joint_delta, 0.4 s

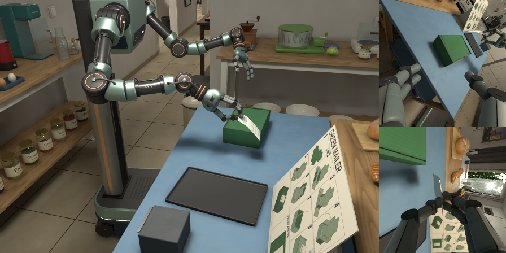R joints -5 56 106 23 -39 34, 602 -486 181, 87 -14 -48, 48 -2 88, 0, tips 0 -7 145, 12 6 147, -12 6 146. L joints 39 -7 69 46 -90 64, 639 -6 172, 15 -79 -59, -66 -52 54, 86, tips 0 52 145, 12 -50 147, -12 -52 147. Torso joints 764. Base. Camera 551 -1577 734, -11 87 -48, 99 11 -3

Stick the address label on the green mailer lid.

R581193572260316421500t500506497i500494497m500493497 L500500500500500500501t500500500i500500500m500500500 B500500500
